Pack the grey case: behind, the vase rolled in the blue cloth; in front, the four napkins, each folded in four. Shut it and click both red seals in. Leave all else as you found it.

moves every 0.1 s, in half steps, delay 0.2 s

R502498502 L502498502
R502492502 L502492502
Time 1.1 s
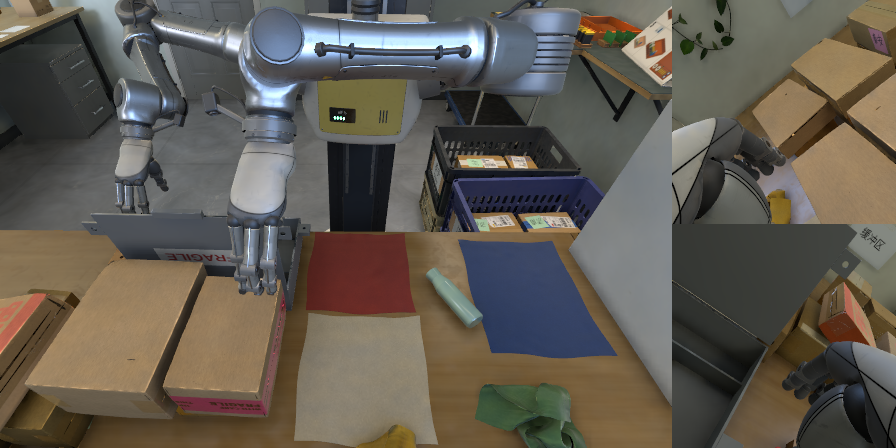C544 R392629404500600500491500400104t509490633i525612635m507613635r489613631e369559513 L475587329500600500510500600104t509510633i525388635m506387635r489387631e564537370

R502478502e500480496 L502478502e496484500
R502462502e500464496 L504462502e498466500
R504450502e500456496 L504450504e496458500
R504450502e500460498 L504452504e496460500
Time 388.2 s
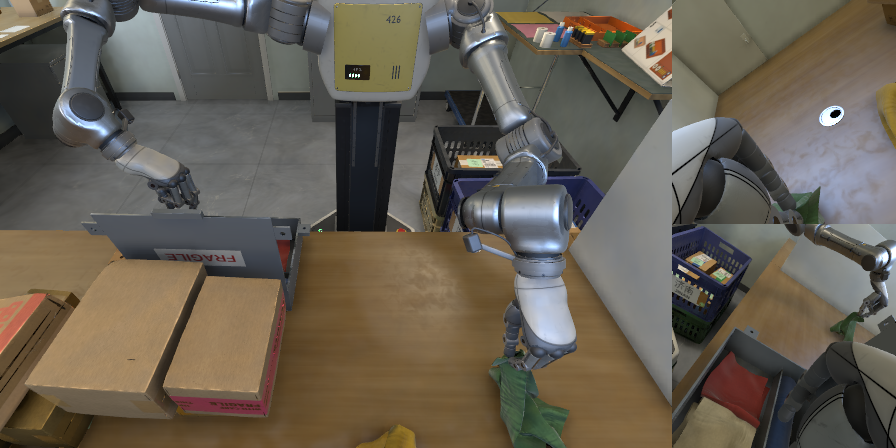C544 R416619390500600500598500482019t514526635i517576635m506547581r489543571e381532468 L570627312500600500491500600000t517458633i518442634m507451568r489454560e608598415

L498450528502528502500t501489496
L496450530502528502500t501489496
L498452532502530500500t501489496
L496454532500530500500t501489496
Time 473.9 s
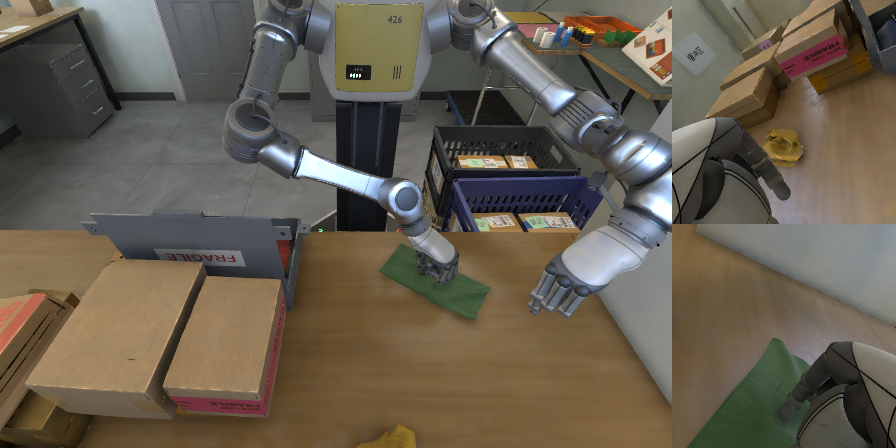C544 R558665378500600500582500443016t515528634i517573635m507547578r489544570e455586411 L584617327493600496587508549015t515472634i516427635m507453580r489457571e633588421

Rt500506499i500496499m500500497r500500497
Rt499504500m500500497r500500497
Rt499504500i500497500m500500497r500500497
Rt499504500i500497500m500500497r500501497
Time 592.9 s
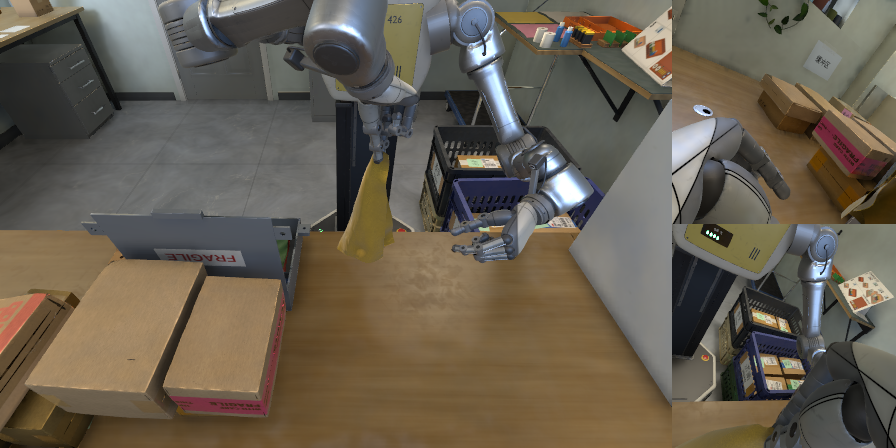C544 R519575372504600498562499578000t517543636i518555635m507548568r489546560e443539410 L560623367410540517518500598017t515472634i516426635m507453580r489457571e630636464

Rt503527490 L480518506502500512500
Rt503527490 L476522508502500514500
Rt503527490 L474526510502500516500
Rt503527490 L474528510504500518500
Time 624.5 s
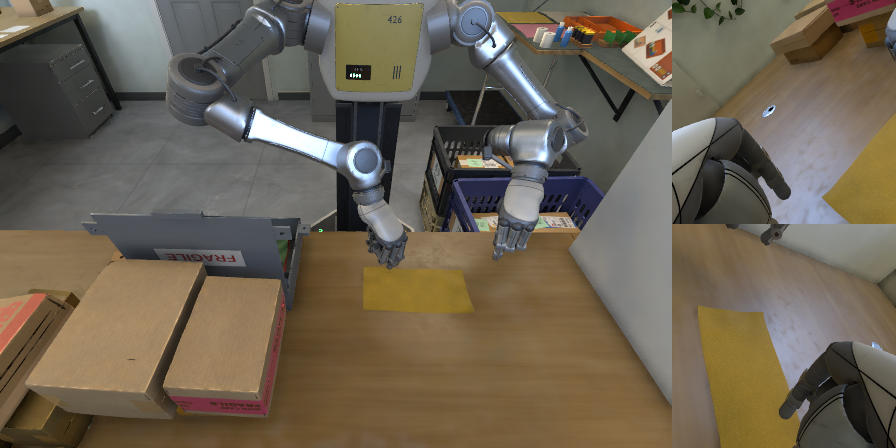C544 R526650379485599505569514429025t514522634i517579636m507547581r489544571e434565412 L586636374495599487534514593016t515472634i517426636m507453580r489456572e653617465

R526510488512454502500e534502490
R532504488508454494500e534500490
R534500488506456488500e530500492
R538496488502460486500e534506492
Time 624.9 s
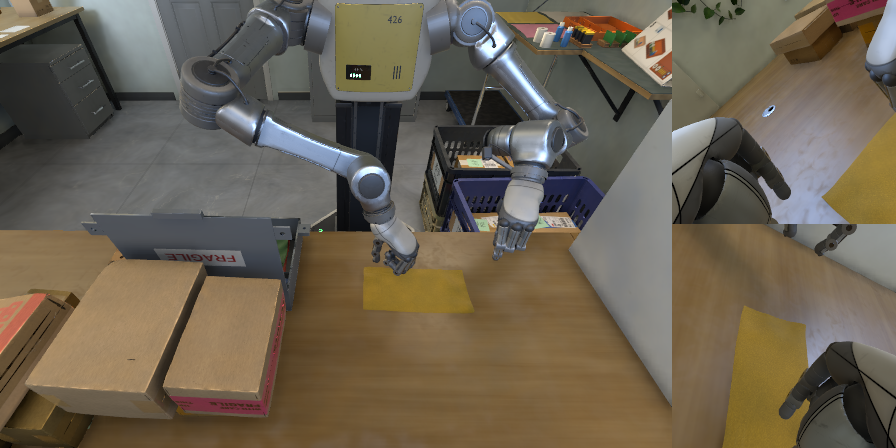C544 R532653376481598508588521458025t514522634i517579636m507547581r489544571e441566410 L586636374495599487534514593016t515472634i517426636m507453580r489456572e653617466

R538492486500464484500e530506494
R538490488498470482500e528504494
R534488488494476482500e522502496
R528490490494480484500e522504496
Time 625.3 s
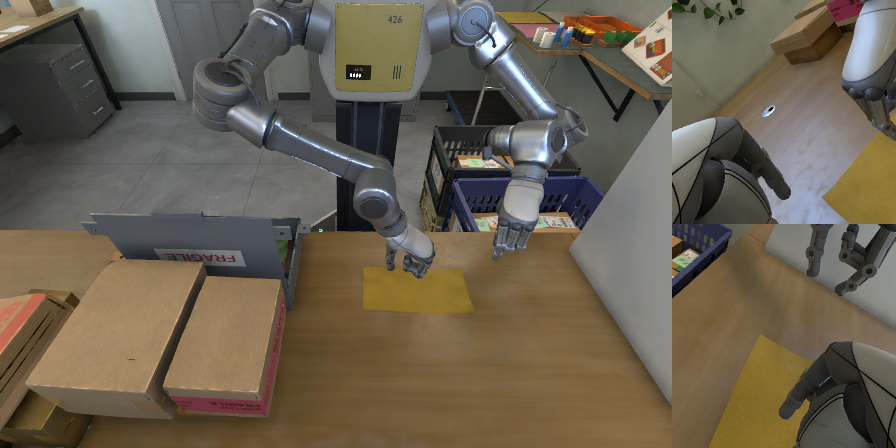C544 R541652373491599505598510484025t514522634i517579636m507547581r489544571e447566408 L586636374495599487534514593016t515472634i517426636m507453580r489456572e653618465

R520492492496486488500e516504498
R514494496496492492500e512506498
R506494500
hold
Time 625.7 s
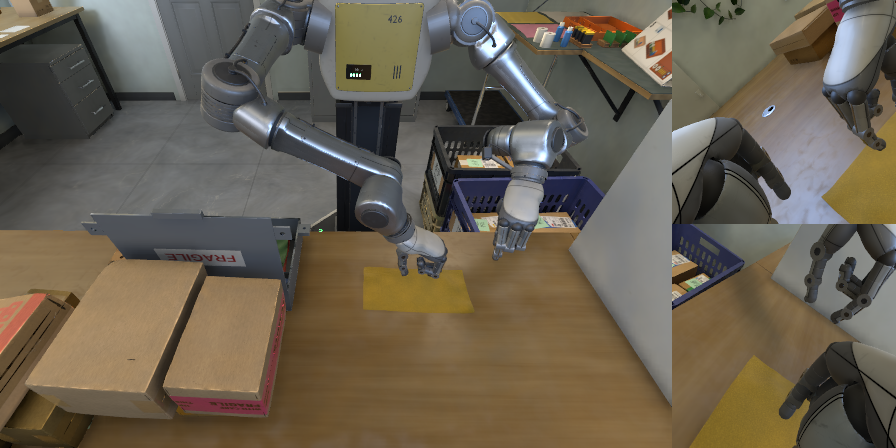C544 R546651370499600501600501495025t514522634i517579636m507547581r489544571e450566407 L586636374495599487534514593016t515472634i517426636m507453580r489456572e653617466

hold
hold
R498504502
R498508502
R500514502
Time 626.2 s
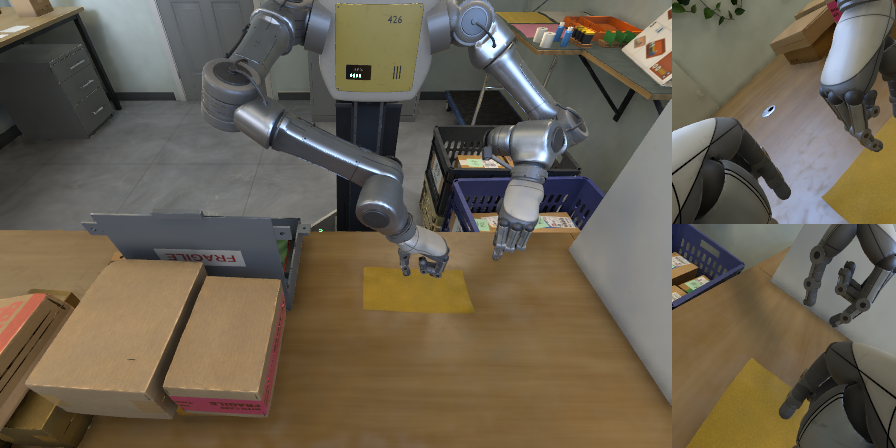C544 R547651370499600500600501495025t514522634i517579636m507547581r489544571e450566407 L586636374495599487534514593016t515472634i517426636m507453580r489456572e653617466

R498518502
R498524504
R498526502
R498524502
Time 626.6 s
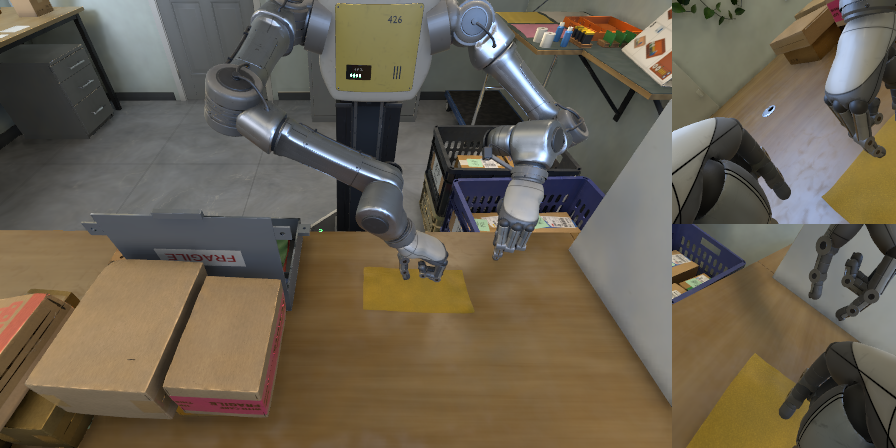C544 R547655370499600500600501495025t514522634i517579636m507547581r489544571e451569408 L586636374495599487534514593016t515472634i517426636m507453580r489456572e653617466

R498522504
R498516504
R498510502
hold
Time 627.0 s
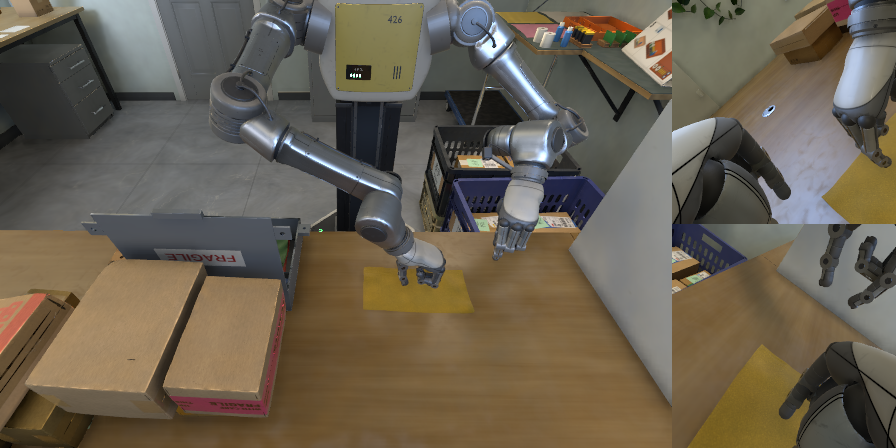C544 R547661370499600500600501495025t514522634i517579636m507547581r489544571e452573408 L586636374495599487534514593016t515472634i517426636m507453580r489456572e653617466

hold
hold
R498500502
R498502502
R498504504
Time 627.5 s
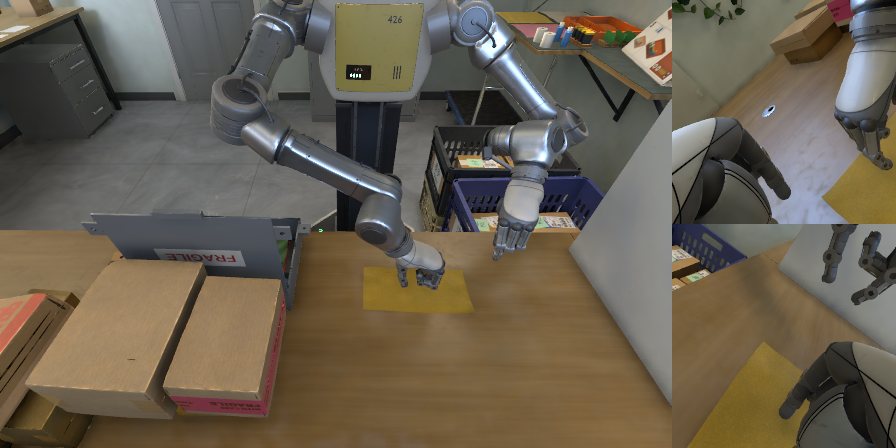C544 R547661370499600500600501495025t514522634i517579636m507547581r489544571e452574408 L586636374495599487534514593016t515472634i517426636m507453580r489456572e653617466

R498506504
R500508502
R500510502e510508500
R498510502e508506500
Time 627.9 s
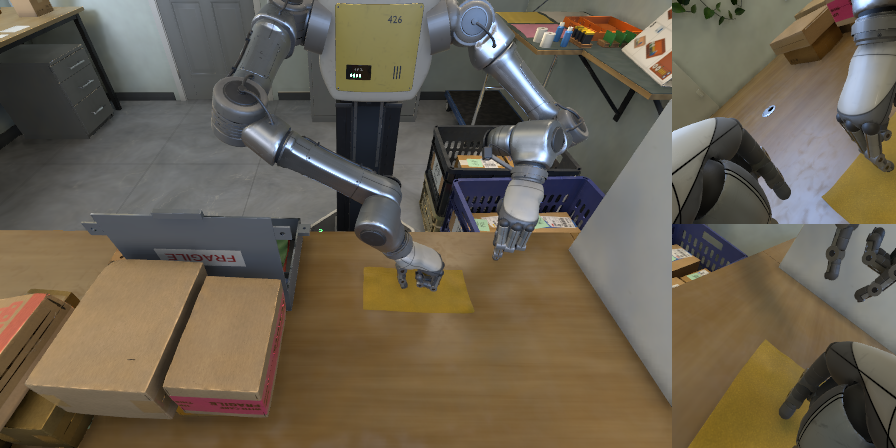C544 R547663370499600500600501495025t514522634i517579636m507547581r489544571e453575408 L586636374495599487534514593016t515472634i517426636m507453580r489456572e653617466

R498508502
R498504504
R498504504
Ri500501500
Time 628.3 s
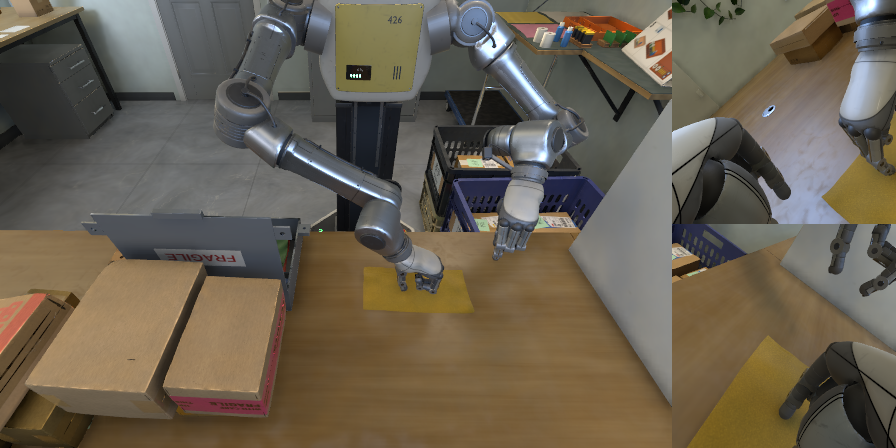C544 R547665370500600500600500495025t514522634i516579635m507547581r489544571e453575408 L586635374495599487534514593016t515472634i517426636m507453580r489456572e653617465

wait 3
Rt500502500i499499500
Rt500504499i500497499m500500499
Rt501509499i501492499m500500497r500500497
R498504502500500500500t501512498i502489498m500500496
Rt500510498r500500497
R498502504t500508499i500493499m500500497r500500497
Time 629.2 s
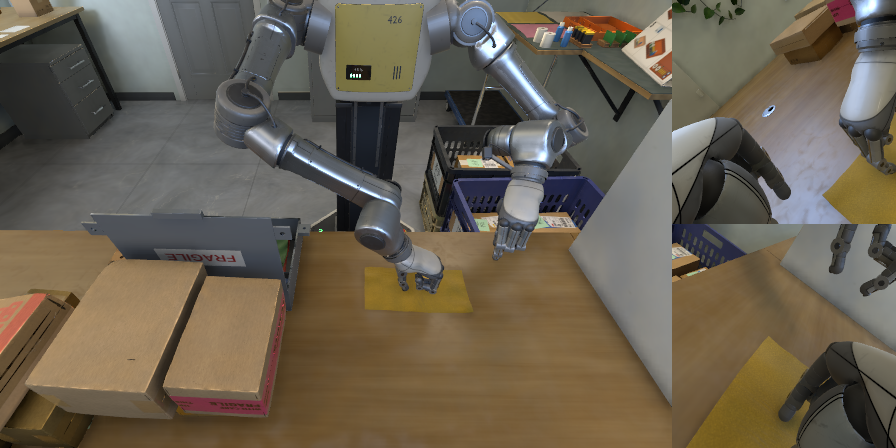C544 R547665370500600500600500495015t515529633i517572634m507547577r489544569e453576409 L586636374495599487534514593016t515472634i517426636m507453580r489456572e653618465

Rt500505499i500495499m500500497r500500497
Rt500505499m500500497r500500497
Rt499505499i500496499m500500497r500501497
Rt499504500i500497500m500500497r500501497
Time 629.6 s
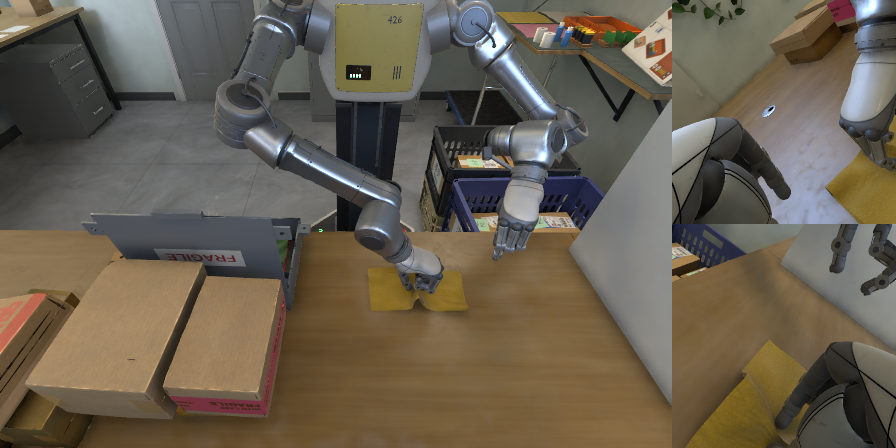C544 R547665370500600500600500495004t516536632i518565633m507547574r489544565e453576409 L586636374495599487534514593016t515472634i517426636m507453580r489456572e653618465

Rt499503500i500497500m500500497r500501497
Rt499503500i500497500m500500497
R498502502t499504499i500496499m500501498r500501498
Rt499503500i500498500m500501498
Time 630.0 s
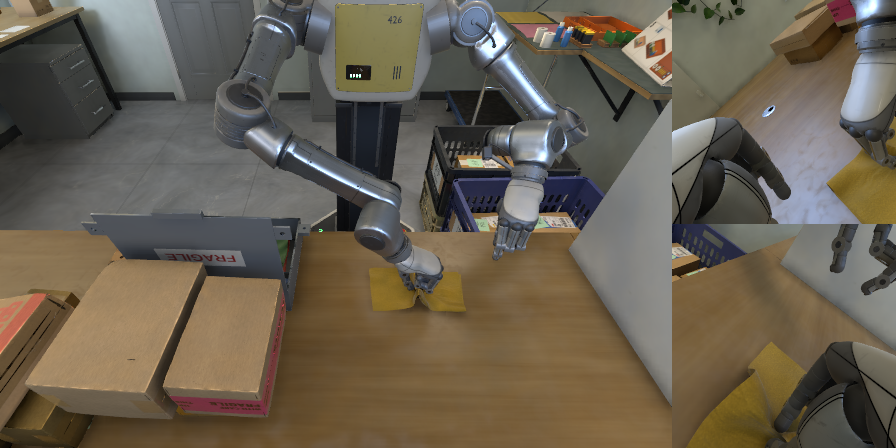C544 R547665370500600500600500495000t517539632i518562633m507547570r489545562e453576409 L586636374495599487534514593016t515472634i517426636m507453580r489456572e653617465

Rt499500501i500501501m500501499r500501499
Rt499499501i499502501m500500501r500501501
Rt499498501i499502501m500500503r500500502
Ri499502501m500500504r500499503
Rt499497501m500500504r500498504
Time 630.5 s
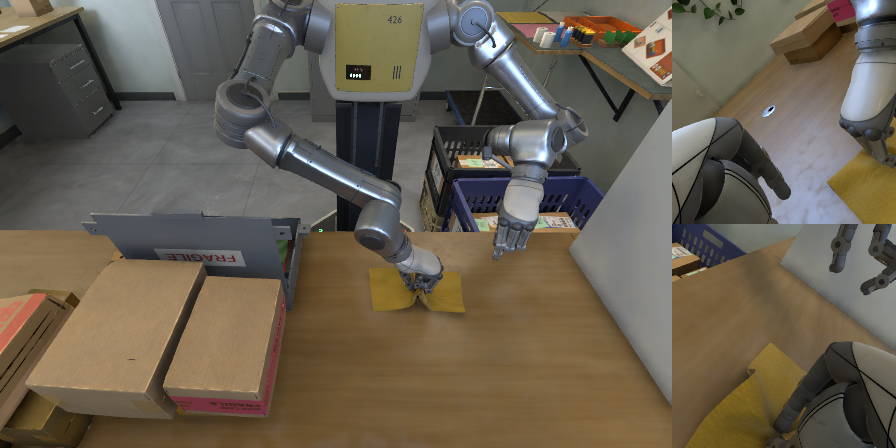C544 R547665370500600500600500495000t517540633i517562634m507548569r489546561e453576409 L586636374495599487534514593016t515472634i517426636m507453580r489456572e653617465

Rt499502500i500498500m500499504
Rt500508498i501492498m500500501r500500501
Rt501513496i502488496m500500498r500501498
Rt501513496i502488496m500500497r500501497
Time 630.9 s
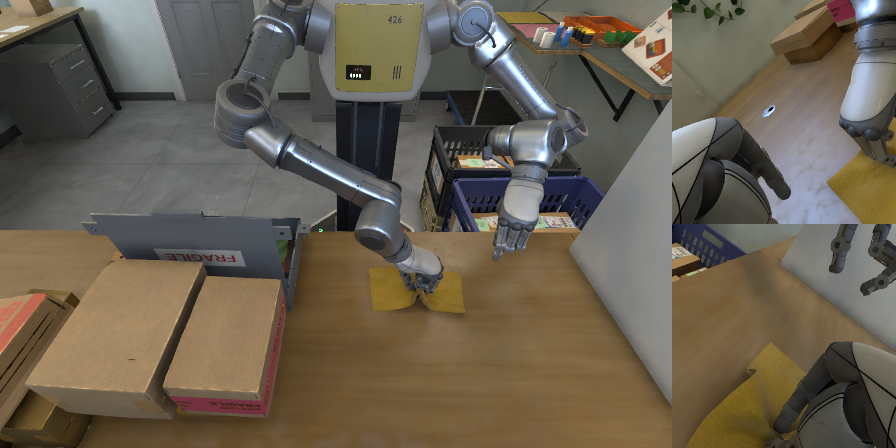C544 R547665370500600500600500495000t517540633i518560634m507547574r489544565e453576409 L586636374495599487534514593016t515472634i517426636m507453580r489456572e653618465

Rt501512496m500500497r500501497
Rt501512496m500501497r500501498
Rt501513496i502489496r500501498
Rt501513496m500501498
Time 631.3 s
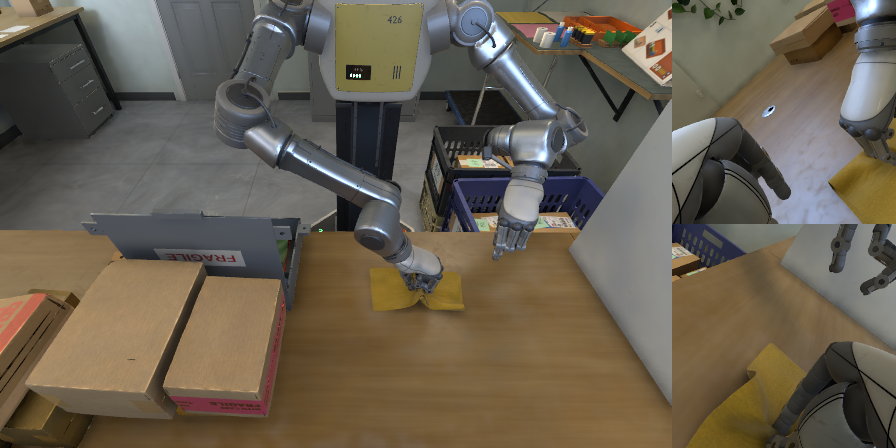C544 R547665370500600500600500495000t517541633i518558634m507548570r489546562e453576409 L586636374495599487535514593016t515472634i517426636m507453580r489456572e653617465

Rt501514496
Rt501514495i502488495
Rt501514495
Rt501514495
R500502504t501514495
R500500504t501514495
R500496504t501514495
R498490504t501514495
R498484502t501513495
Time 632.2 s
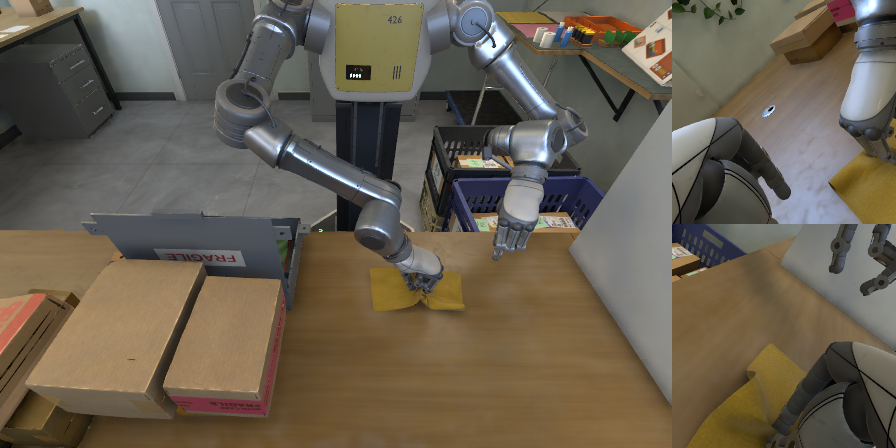C544 R547665370500600500600500495000t517542633i518558634m507549568r489547560e453575408 L586636374495599487534514593016t515472634i517426636m507453580r489456572e653618465

R498478502t501513495
R498474504t501513495
R498470502t501513495
R498468502t501513495
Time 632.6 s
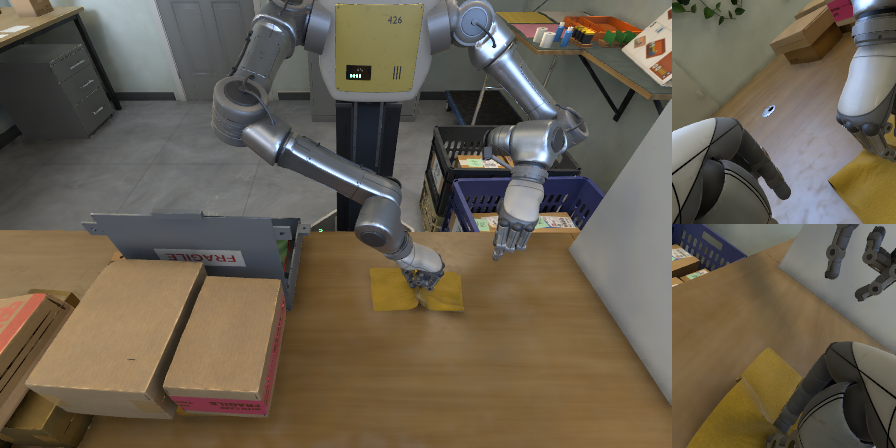C544 R547662370500600500600500495000t517543633i518558634m507549568r489547560e452573408 L586636374495599487534514593016t515472634i517426636m507453580r489456572e653617465

R500466502t501513495
R500464504t501513495e502478496
R496462504t501513495e494474498
R494458504t501513495e492476498
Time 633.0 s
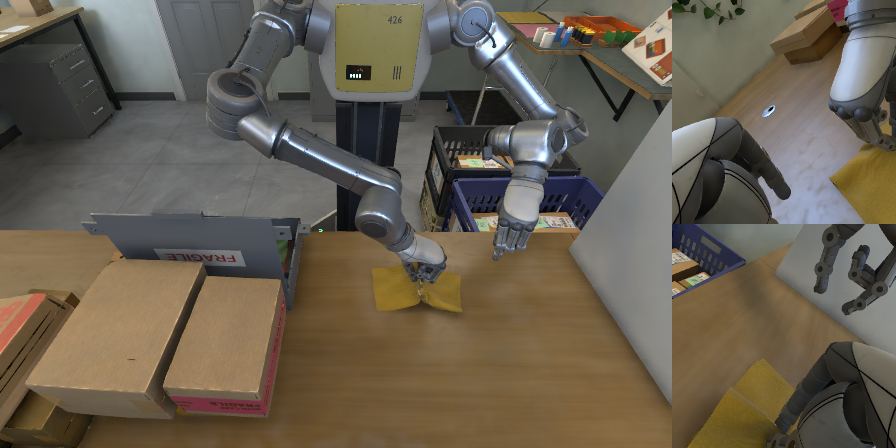C544 R547655370500600500600500495000t517543633i518558634m507549568r489547560e451568408 L586636374495599487534514593016t515472634i517426636m507453580r489456572e653617466

R494456506t501513495e494478498
R496454506t501513495e492472500
R494454506t501513495
R492454508t501513495
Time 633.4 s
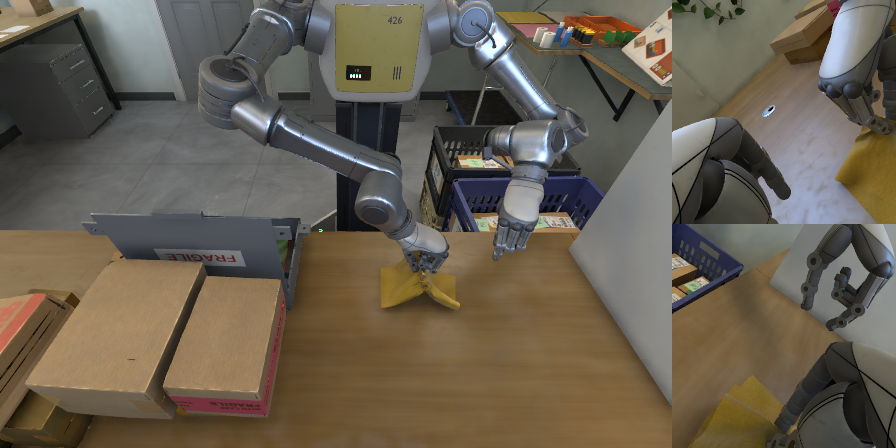C544 R546646371500600500600500495000t517543633i518558634m507549568r489547560e448562408 L586635373495599487534514593016t515472634i517426636m507453580r489456572e653617466

R490454508t501513495
R488456510t501513495
R484456512t501513495
R478454514500498500500t501513495
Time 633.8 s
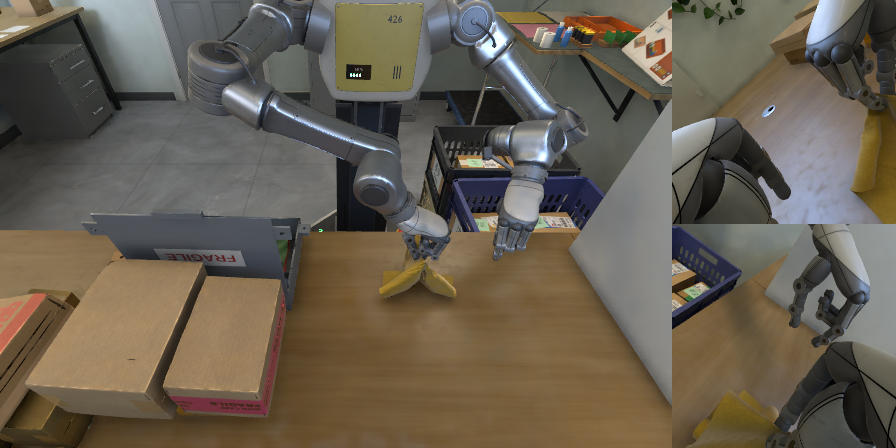C544 R545637372500600500600500495000t517543633i518558634m507549568r489547560e445556408 L586636374495599487535514593016t515472634i517426636m507453580r489456572e653617466

R474456516t501513495
R470456516t501513495e474472508
R468454516t501513495e468470512
R466456518t501513495e466472514
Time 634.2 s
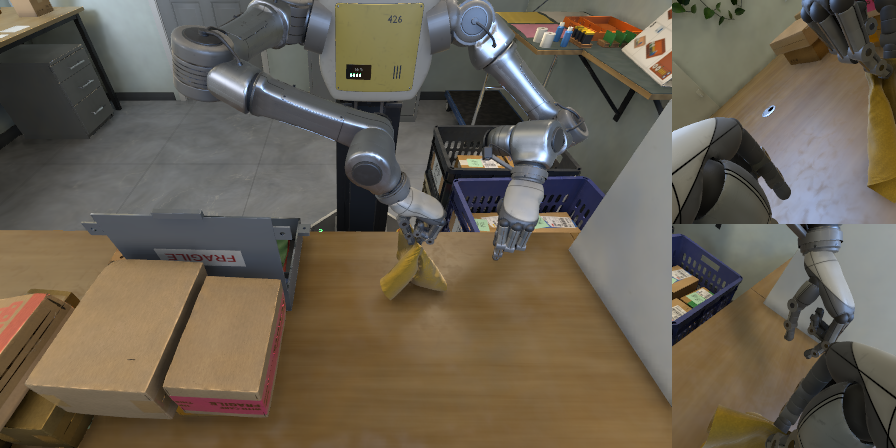C544 R540627374500600500600500495000t517543633i518558634m507549568r489547560e438549410 L586636374495599487535514593016t515472634i517426636m507453580r489456572e653617466

R466462518t501513495e468476514
R470466516t501513495
R478476514t501513495
R484484510t501513495
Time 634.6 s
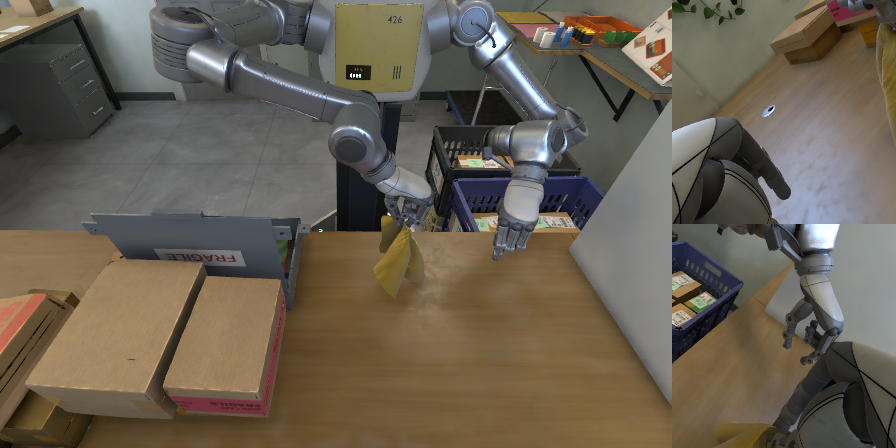C544 R533618378500600499600500495000t517543633i518558634m507549568r489547560e431543413 L586635374495599487534514593016t515472634i517426636m507453580r489456572e653617466

Rt501513495
Rt501513495
Rt501513495
Rt501513495
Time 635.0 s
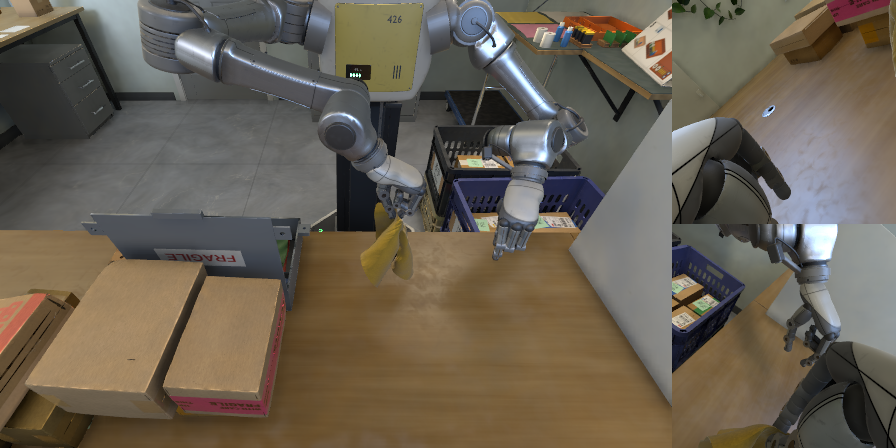C544 R531616379500600500600500495000t517543633i518558634m507549568r489547560e429542414 L586636374495599487534514593016t515472634i517426636m507453580r489456572e653617466

Rt501513495
Rt501513495
Rt501513495
Rt501513495
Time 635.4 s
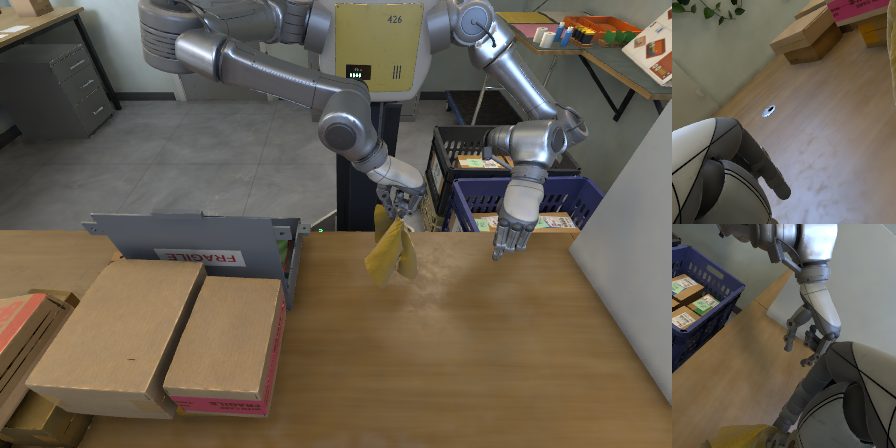C544 R531616379500600500600500495000t517543633i518558634m507549568r489547560e429542414 L586636374495599487534514593016t515472634i517426636m507453580r489456572e653617466

Rt501513495
Rt501513495
Rt501513495
Rt501513495
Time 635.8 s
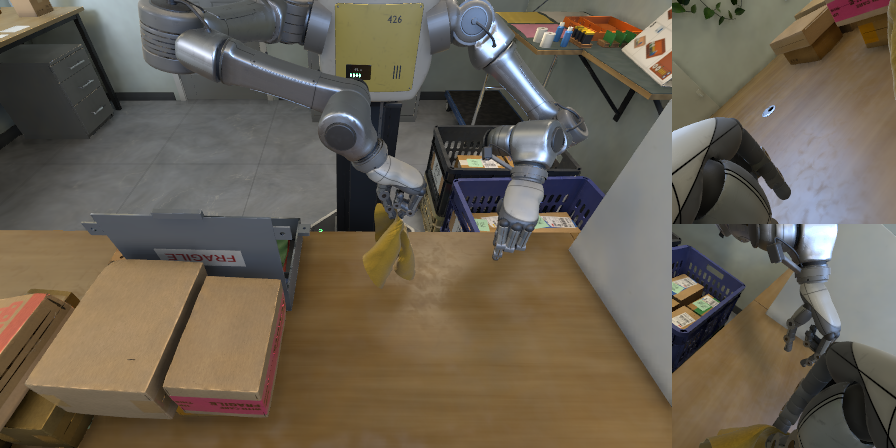C544 R531616379500600500600500495000t517543633i518558634m507549568r489547560e429542414 L586636374495599487534514593016t515472634i517426636m507453580r489456572e653617466

Rt501513495
Rt501513495
Rt501513495
Rt501513495
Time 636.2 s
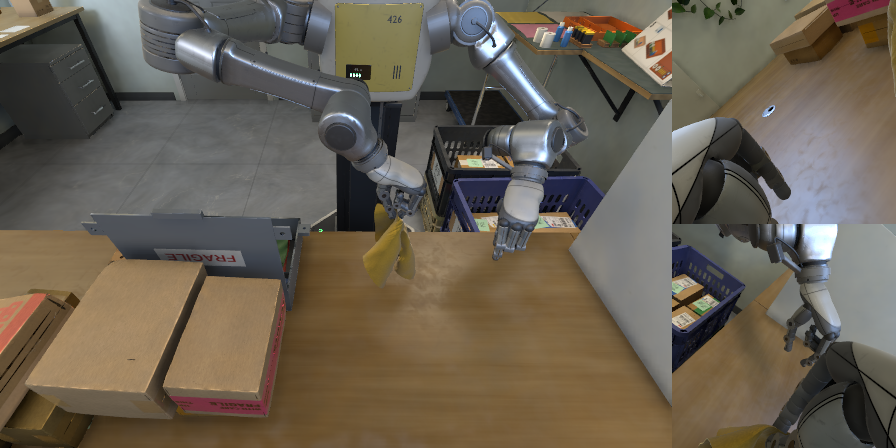C544 R531616379500600500600500495000t517543633i518558634m507549568r489547560e429542414 L586636374495599487534514593016t515472634i517426636m507453580r489456572e653617466

Rt501513495
Rt501513495
Rt501513495
Rt501513495
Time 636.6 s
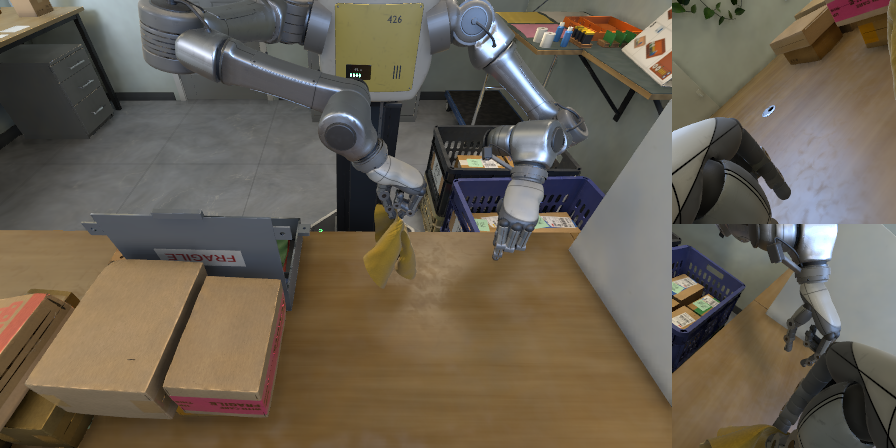C544 R531616379500600500600500495000t517543633i518558634m507549568r489547560e429542414 L586636374495599487534514593016t515472634i517426636m507453580r489456572e653617466

Rt501513495
Rt501513495
Rt501513495
Rt501513495
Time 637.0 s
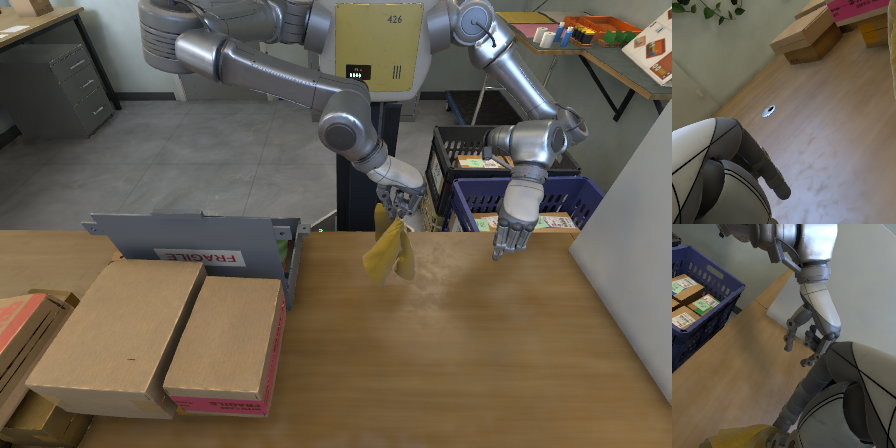C544 R531616379500600500600500495000t517543633i518558634m507549568r489547560e429542414 L586636374495599487534514593016t515472634i517426636m507453580r489456572e653617466

Rt501513495
Rt501513495
Rt501513495
R496494502500502500500t501513495 L498496500502500502500
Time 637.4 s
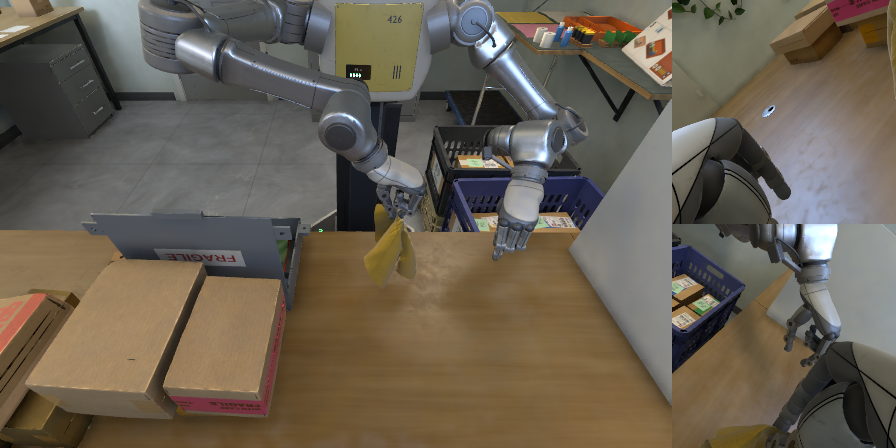C544 R531616379500600500600500495000t517543633i518558634m507549568r489547560e429542414 L586636374495599487534514593016t515472634i517426636m507453580r489456572e653617466

R496490502500506500500t501513495 L496494500502498506500i500501500
R494486500500510500500t501513495 L494490498504498510500
R494482500500514500500t501513495 L492488498506500512500
R492480500500518500500t501513495 L492484496508500516500t500497500i500503499r500500499
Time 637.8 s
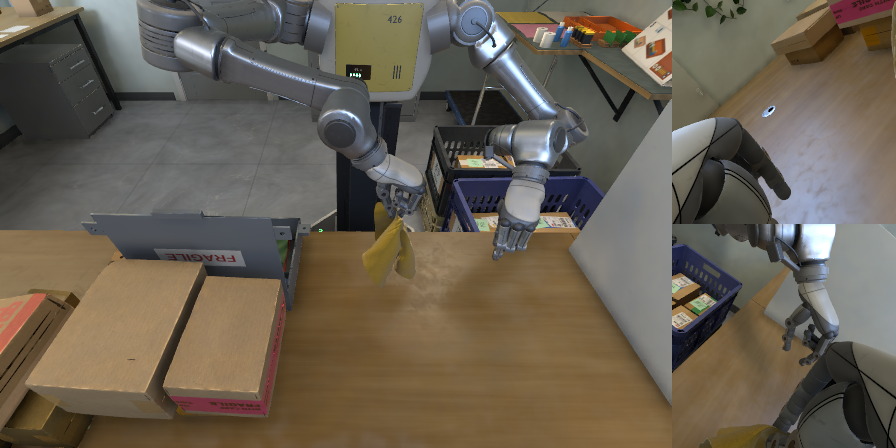C544 R530614379500600500600500491000t517543633i518558634m507549568r489547560e428540415 L585635373491599489533513593016t515472634i517427636m507453580r489456572e653617465

R490480500500520500500t501513495 L492484496508498518500t500500501i499501500
R490476498500520498500t501513495 L492484496508498520500t500499500i500502500
R492476498500520498500t501513495e494478508 L490482494508498520500t500495499i500506499m500500499r500500499
R492478500500522500500t501513495e498480506 L490484494508498518500t500499500i499500500m500500501r500500501
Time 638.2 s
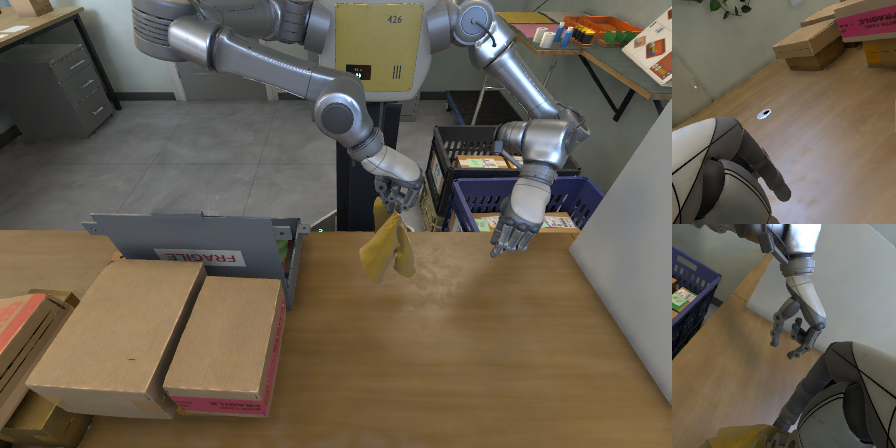C544 R529610378500600500597500477000t517543633i518558634m507549568r489547560e426536417 L583632372478597495531511594014t515471634i516428635m507453580r489456571e653616464

R492478500498522500500t501513495 L492484496508498518500i500499500m500500501
R490480498498522500500t501513495 L490484496508498520500
R490480500500520500500t501513495 L490484496508498520500
R490480500500520500500t501513495 L490486496508498520500
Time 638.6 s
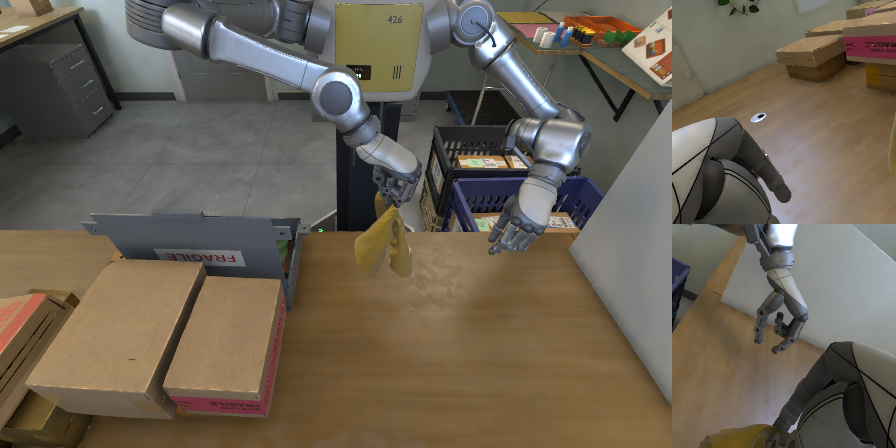C544 R527605377500600500592500460000t517543633i518558634m507549568r489547560e424533419 L580628371463593502528509596012t515470634i517430635m507453580r489456572e653616463

R492480498500520500500t501513495 L490486496508498520500t500499500
R492482498500520500500t501513495 L490488498510498518500t500496499i500502499m500500499r500500499
R492482500500522500500t501513495 L490488498510498518500t500499500i499499500m499500500
R492482500500522500500t501513495 L490488498508498520500t500498500i499500500
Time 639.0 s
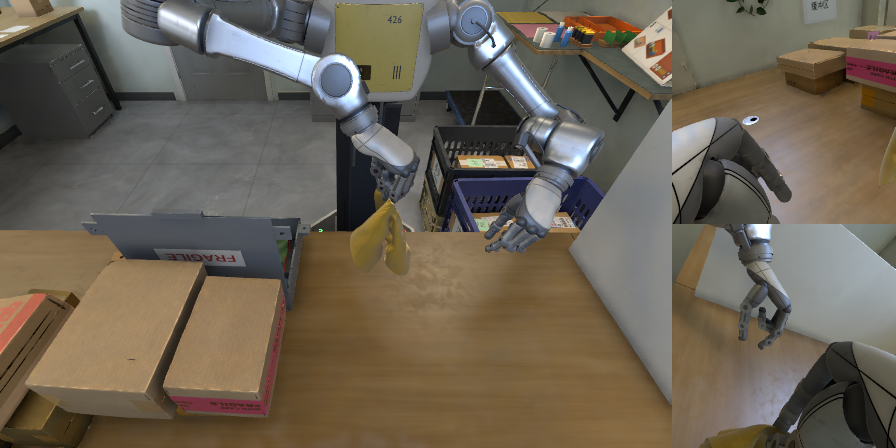C544 R526602376500600500585500448000t517543633i518558634m507549568r489547560e422532420 L578626370451587507525506597011t515469634i517430635m507453580r489456572e652617462

R492482500500520500500t501513495 L490488498508498520500t500494499i500504500m500500498r500500499
R492484500500520500500t501513495 L490488498506498518500t501489497i502510498m500500496r500500497
R492484498500520500500t501513495 L488488500506498516500t500502500i500499500m500500501r500500501
R492484498500522500500t501513495 L488488500504498516500i499496501m500500502
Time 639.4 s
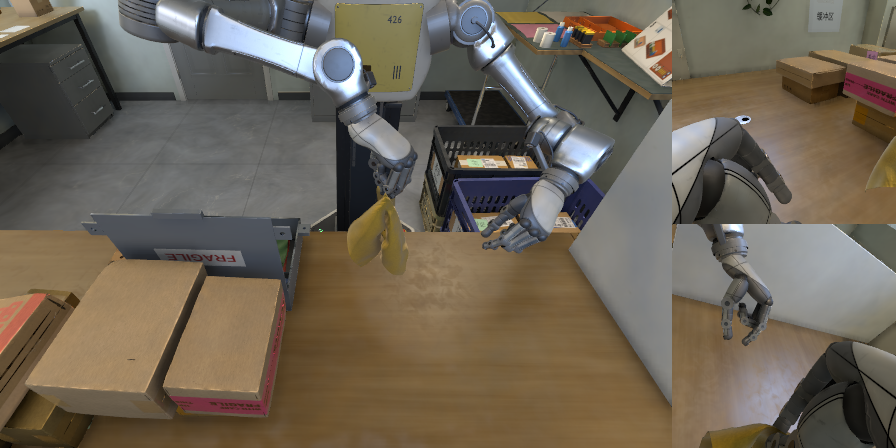C544 R524598376500600500576500435000t517543633i518558634m507549568r489547560e421531421 L576623369439579512523504597002t517462633i517435634m507453578r489456570e650618462

R492486500498522500500t501513495e506490500 L490488500504498516500
R492486500498520500500t501513495e506490500 L490490500504500516500
R492486500500520500500t501513495 L488490500504500516500
R492486500500522502500t501513495 L486488500504498516500
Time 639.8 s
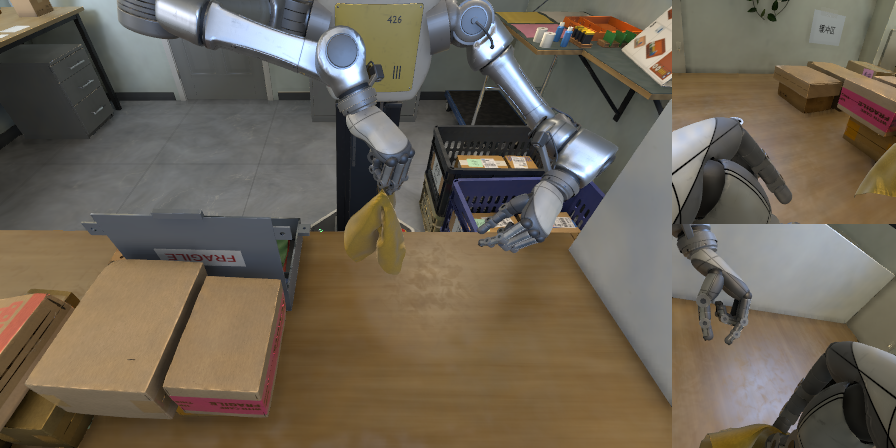C544 R523595375500600500565499424000t517543633i518558634m507549568r489547560e422529421 L573621369430570514522503597010t516468634i516431635m507453580r489456571e649620462

R492486500500522502500t501513495 L488488500504498516500
R494486500500520500500t501513495 L488490500502498514500
R494486500500520500500t501513495 L488492500502498514500
R494486500500522500500t501513495 L488490500504498516500
